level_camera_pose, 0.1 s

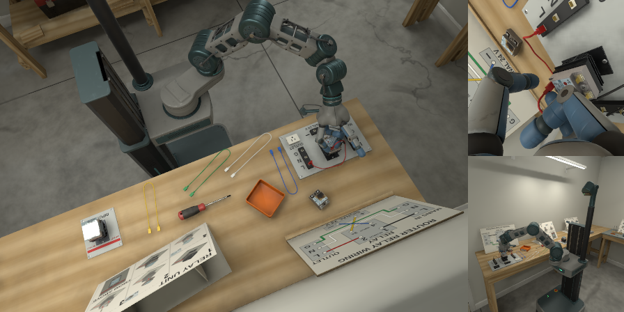R 275 1033 453, 13 78 -61, 86 22 46, 19, tips 0 -27 157, -24 0 99, 0 11 157, -126 0 136. Base. Camera 1996, -7 92 38, 100 7 0
R569758363513578439586522546019t500500500i500500500m500500500r500500500 B500500500

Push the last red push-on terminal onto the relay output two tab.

R569759363513579439586522547032t500500501m500514506
